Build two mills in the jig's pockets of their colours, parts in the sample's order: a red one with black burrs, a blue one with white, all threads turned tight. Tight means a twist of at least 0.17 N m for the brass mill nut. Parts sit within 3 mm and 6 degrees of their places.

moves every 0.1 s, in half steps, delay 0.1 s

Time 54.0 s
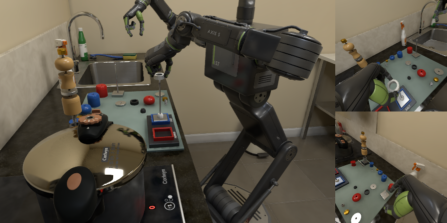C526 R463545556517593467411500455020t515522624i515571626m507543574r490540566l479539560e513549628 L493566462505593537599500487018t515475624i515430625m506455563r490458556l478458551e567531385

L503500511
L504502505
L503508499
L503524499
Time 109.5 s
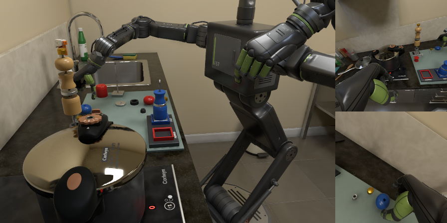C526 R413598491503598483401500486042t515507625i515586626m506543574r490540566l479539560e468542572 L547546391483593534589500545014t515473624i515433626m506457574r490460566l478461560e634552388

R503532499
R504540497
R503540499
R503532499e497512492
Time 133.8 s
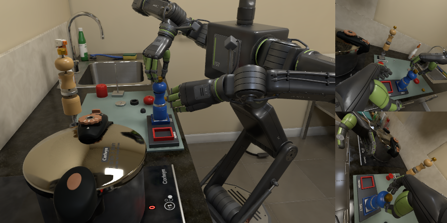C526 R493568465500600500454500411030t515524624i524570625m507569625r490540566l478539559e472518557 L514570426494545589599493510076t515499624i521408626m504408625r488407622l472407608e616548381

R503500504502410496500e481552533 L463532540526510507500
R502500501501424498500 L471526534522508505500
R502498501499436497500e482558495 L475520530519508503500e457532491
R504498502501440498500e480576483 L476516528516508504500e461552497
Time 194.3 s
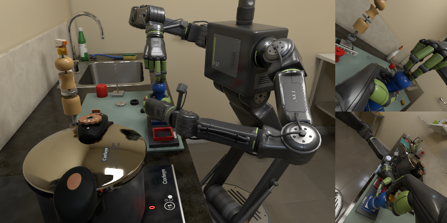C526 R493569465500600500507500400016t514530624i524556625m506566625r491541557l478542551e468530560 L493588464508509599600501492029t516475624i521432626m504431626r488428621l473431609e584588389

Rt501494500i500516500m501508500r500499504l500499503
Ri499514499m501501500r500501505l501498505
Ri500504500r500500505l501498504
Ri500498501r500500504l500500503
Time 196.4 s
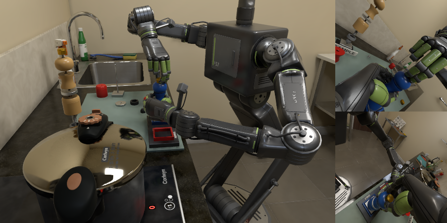C526 R493569465500600500546500411021t515527625i524564626m507564626r490540566l478539559e467536556 L493588464508509599600501492029t515476624i521433626m504432626r488428621l473431609e584588388

Ri500494500m500494500
Ri500493500m500499500
Rm500500499
Rt501514497i499494498m499492497r500501499l501501499 Li499519494r500503500l499501500
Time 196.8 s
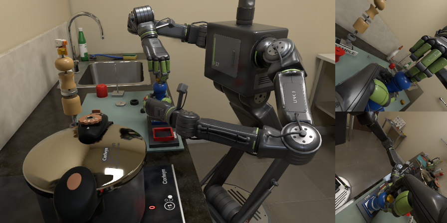C526 R493569465500600500546500411019t515526625i524558627m507562626r490540566l478539559e467536556 L493588464508509599600501492029t515476624i521433626m504431626r488428621l473431609e584588388

Rt502523493i497490495m499487494r500500497l501500497
Rt502521494m499488495l501500497
R501498503500502500500t502522492i498489495m499487494r500500497l501500497
R501498503500514500500t502522493r500500497l501500498
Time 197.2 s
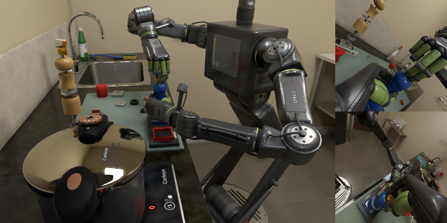C526 R493569465500600500546500411014t515529624i524557625m506560626r490540563l479539556e467536556 L493588464508509599600501492029t515476624i520433626m504431626r488428622l472431609e584588388

R501498503500526500500r500500497l500500498
R501498503499532502500i497491496r500500497l500500498e505476516
R499498502499534502500
R499498502500522500500t503524491i498491496m500485493r500501497l500501498
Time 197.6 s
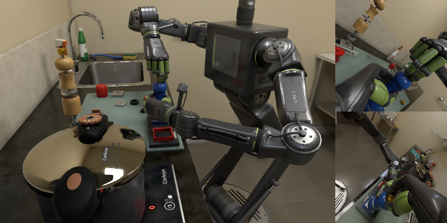C526 R494569465500600500529500404013t514529624i523555624m506560626r491540559l479539554e468533559 L493588464508509599600501492029t515476624i520433626m504431626r488428622l472431609e584588388

R498498504500508500500t504527489i498490496m500483492
Rt505530487i498489495m499482491
Rt505530488r499501499l500501499
R501498503m499481491
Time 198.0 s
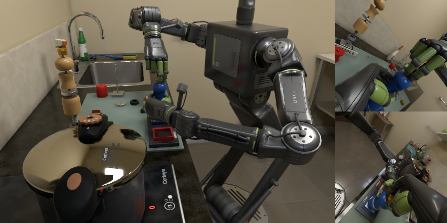C526 R493569465500600499522499403012t514530624i524554624m505561625r491541557l479540552e468532560 L493588464508509599600501492029t515476624i520433626m504431626r488428622l472431609e584588389

Ri497491496r499501499l500501499
hold
hold
Rm497482492r500502499
R499498502502504501500
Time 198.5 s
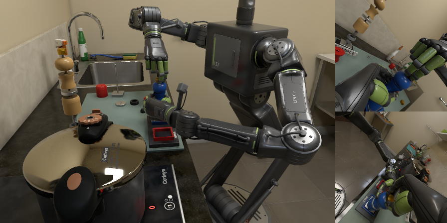C526 R493569465500600499522499402012t514530624i524554624m508561625r490542556l478541551e468532560 L493588464508509599600501492029t515476624i520433626m504431626r488428622l472431609e584588388

R496498503502510501500
R496498503500516500500
R496498503500522500500
R496498503502520501500
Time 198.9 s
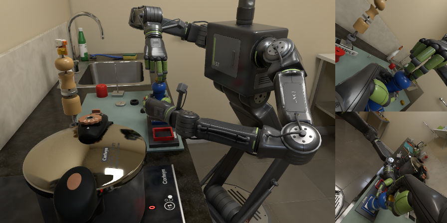C526 R493569465500600499511499401011t515531624i523553624m508561626r490543556l478541551e468530560 L493588464508509599600501492029t515475624i520432626m503431626r488428622l472431609e584588389

R496498503502512501500t505529488i498492497m497481491
hold
Ri499493498m499479490 Li501520493m501513495r500505499l500502500
hold
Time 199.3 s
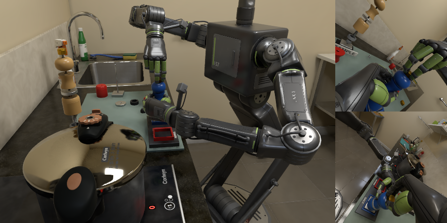C526 R493569465500600499507499400010t514531624i523552624m503561625r490543556l478541551e469529560 L493588464508509599600501492028t516475624i520432626m504431626r487428622l472431609e584588389

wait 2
Rt501515495i499497498m504489495
Rt499500500i499500500m500499500
Rt500498500i500502500m499502500
Rt500496500i500504500m498504500
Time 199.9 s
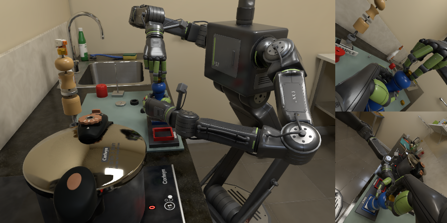C526 R493569465500600499507499400012t515530624i524553624m500561625r490543556l478541551e469529560 L493588464508509599600501492029t516475624i521432626m504431626r487428622l472432609e584588388

Rt500491500i501510500m499510500r500499502l500499501
Rt500491500i502519500m502512500r500496503l501497503
R499498502t500495500i501519500m504506500r500499505l501498505
Rt500499500i499510500m505501500r500499504
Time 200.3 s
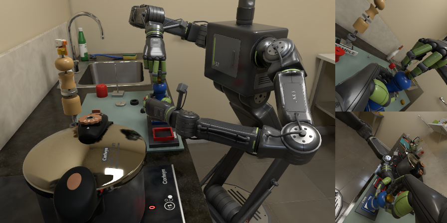C526 R492569465500600500506500400033t515522624i525568624m500572625r490540558l479539553e469529560 L493588464508509599600501492029t515476624i522433625m505432626r487428622l472432609e584588388

Ri498501501r500501505l500500502
Ri499497501m503499500l500500502
Rr500500503
Ri500498500m502500500r500500502l501500502
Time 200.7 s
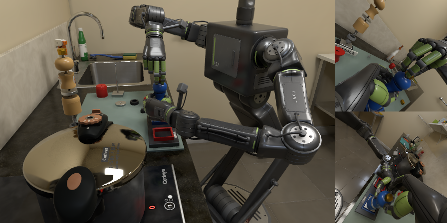C526 R493569465500600500506500400036t515522624i524573625m505571625r490541563l478539556e469529560 L493588464508509599600501492029t515476624i522433626m505432626r487428622l472432609e584588388

hold
Rt500504501i500495500m500495500r500499502l500500502
Ri500495500m500495500r500499501
Rt500504500i500495500m500495500
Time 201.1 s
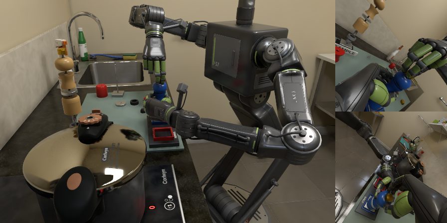C526 R493569465500600500506500400028t515524625i524568625m506567625r490540566l478539559e469529560 L493588464508509599600501492029t515476624i522433625m505432626r487428622l472432609e584588388

Rt500505500i500495500m500495500
Rt500505500i500495500m500495500
Rt500505500i500495500m500495500
Rt499500500i500495500m500495500
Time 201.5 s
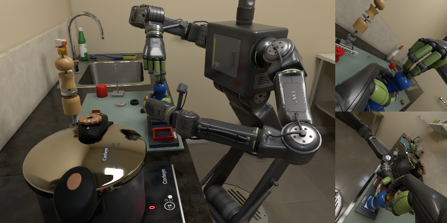C526 R493569465500600500506500400019t516529625i524562626m506562626r490540566l478539560e469529560 L493588464508509599600501492029t515476624i522433625m505432626r487428622l472432609e584588388

Rt500502499i500499499m500499499
Rt501515496i499494498m500494497r500500499l501500499
Rt502527491i498489496m499489495r500500497l501500497
Rt503533486i497485494m499485492
Ri497485494r500500497l501500497
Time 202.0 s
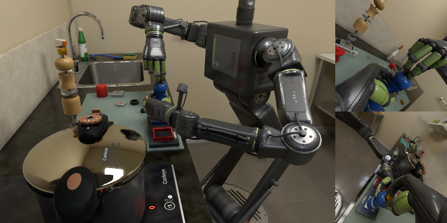C526 R493569465500600500506500400015t516531624i524561625m506561625r490540564l479539558e469529560 L493588464508509599600501492029t515476624i522433625m505432626r487428622l472432609e584588388

R502498501500506500500i497484494m500484493r500500497l501501497
R501498503499520502500r500500497
R501498503499532502500r500500497l500500498
R501498503500538500500m498483492r500500497l500500498e510470494
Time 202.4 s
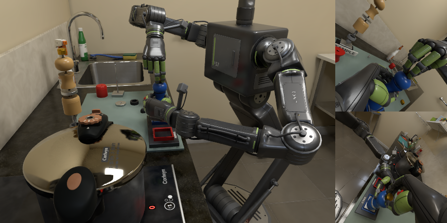C526 R493569465500600499496499400014t515532624i525560625m507562626r490540561l479540554e469527561 L493588464508509599600501492029t515476624i522433625m505432626r487428622l472432609e584588388

R501496503500532500500
hold
Rt508530487r500501498l500501499
hold
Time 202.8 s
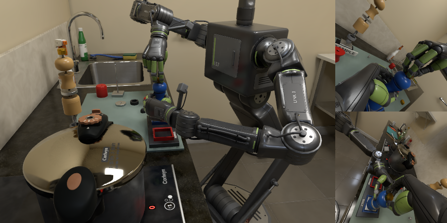C526 R493569465501600499479500402013t512533624i525560625m505561625r490540558l479540553e470524560 L493588463508509599600501492029t515476624i522433625m505432626r487428622l472432609e584588388

hold
R499496502501514503500t509530487r499501499l500501499
R499496502501528503500
R501496503501526503500
R499496502500520500500t510530487i496484494r500502499
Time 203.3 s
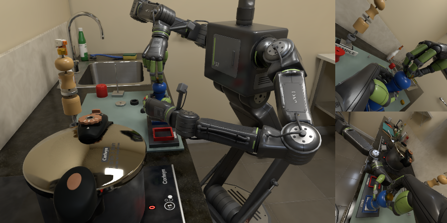C526 R493569465500600500467500406012t511533624i525559625m505561625r490541556l478541551e471521558 L493588464508509599600501492029t516476624i522433625m505432626r487428622l472432609e584588388

R499496502500512500500
hold
Rt512531487
hold
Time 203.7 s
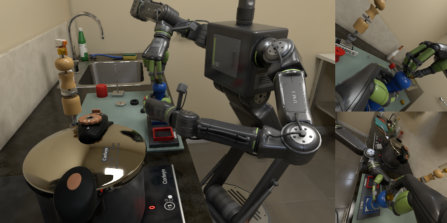C526 R493569465500600499461499408012t511533624i526558625m505561625r490543556l478542551e472520558 L493588463508509599600501492029t516476624i522433625m505432626r487428622l472432609e584588388

hold
R501496503502512501500t513531486i495485493
R500496504502520501500 Li499519494m500511496r501505499l500503500
R499496502500524500500
R499496502499524502500
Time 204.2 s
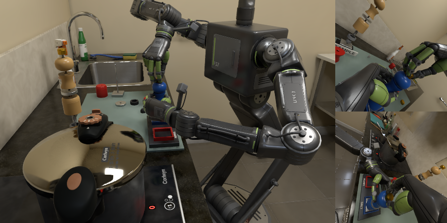C526 R493569465500600499451500413012t512533624i525559625m505561625r490543556l478542551e472519556 L493588464508509599600501492029t516476624i521433626m505431626r488428622l472432609e584588388

Rt514531486m500483491
R498496504502506501500
hold
hold
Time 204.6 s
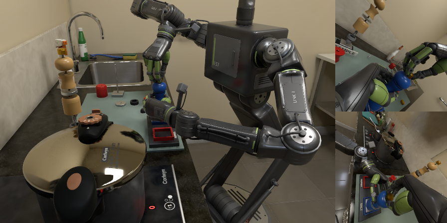C526 R493569465500600500446500416012t512533624i525559625m505560625r490543556l478542551e473518554 L493588464508509599600501492029t516476624i521432626m505431626r488428622l472432609e584588388

hold
R501494503500510500500t515531486i496484493
R501494503500518500500
R499494502499522502500e510480485
R499494502499522502500
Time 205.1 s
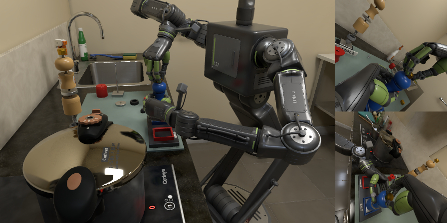C526 R493569465500600500441500420012t514532624i525559625m505560625r490543556l478542551e473517553 L493588464508509599600501492029t516476624i521433626m505431626r488428622l473432609e584588388

R501494503502514501500
hold
hold
R498494504499510502500
